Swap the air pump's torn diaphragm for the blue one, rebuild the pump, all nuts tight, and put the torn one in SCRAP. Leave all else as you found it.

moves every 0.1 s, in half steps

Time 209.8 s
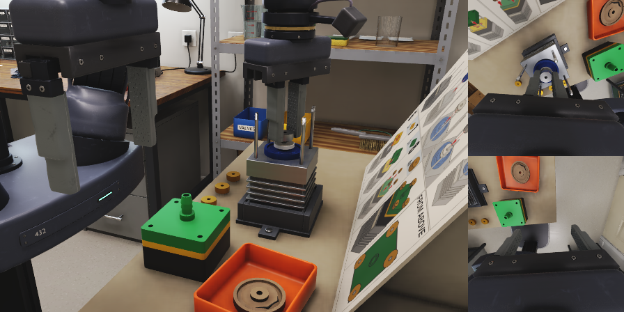C522 R475535330500600500463500407096e399457342 L518547382500600500413500450022e464462433

L499498503500616500500
L499498503500616500500
L499498503500616500500
L499498503500618500500e520504514
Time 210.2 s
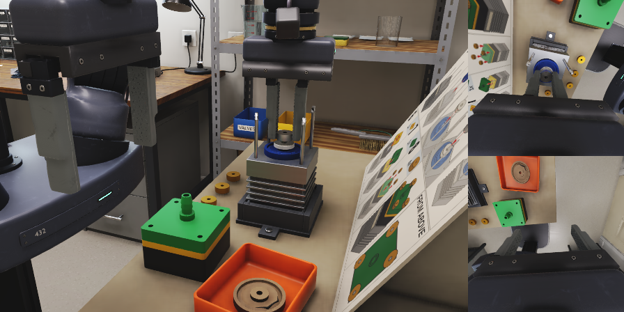C522 R475534330500600500463500407096e399457342 L518547382500600500407500536021e470462438

L499498503500618500500
L498498501499618498500
L499498503499616498500
L499498503500610500510
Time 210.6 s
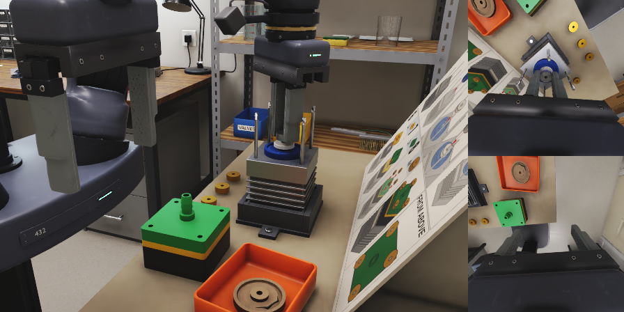C522 R475535330500600500463500407096e399457342 L518547382500600500470500595021e474463442

L499498503500566500500
L499498503500524500500
hold
hold
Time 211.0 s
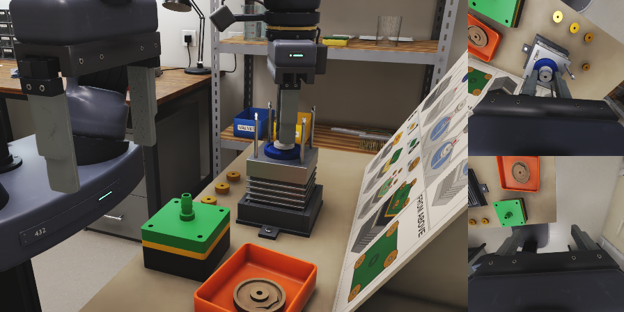C522 R475534330500600500463500407096e399457342 L518547382499600500500500600031e476464443

L498500501
L498500501499492498500
L498500501499454498500
L498498501500412500500
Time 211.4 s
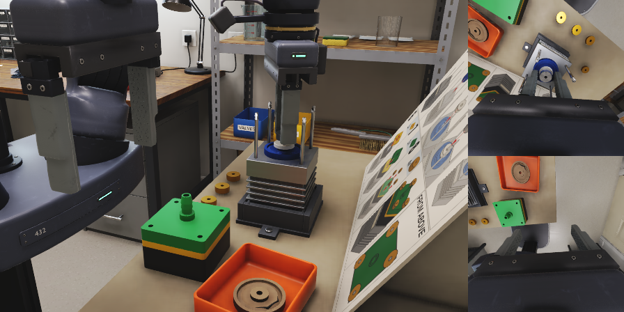C522 R475534330500600500463500407096e399457342 L518547382500600500485500599031e475464443

L496498501500392500500e477494478
L498498501500388500500
L498498501500388500500
L499500503500390500500
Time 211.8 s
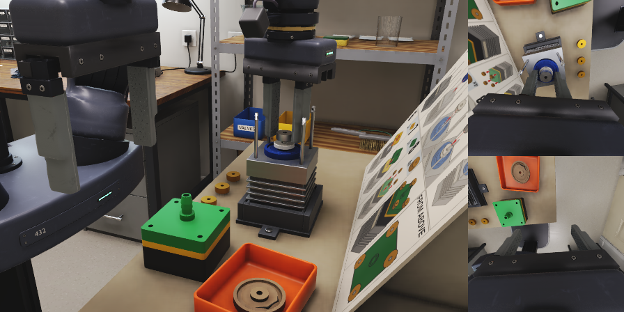C522 R475535330500600500463500407096e399457342 L518547382500600500416500554031e470462439

L499500503498390501500
L498498501498392501500e478498476
L498498501500388500500
L498498501500388500500
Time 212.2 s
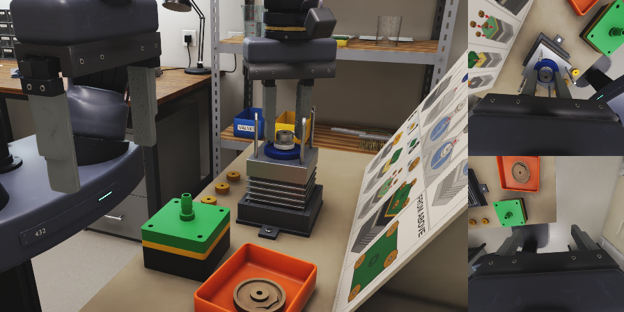C522 R475535330500600500463500407096e399457342 L518547382500600500403500474031e465462434

L499498503500388500500
L499498503500390500500
L499500503500390500500e476504468
L499500503500392500500
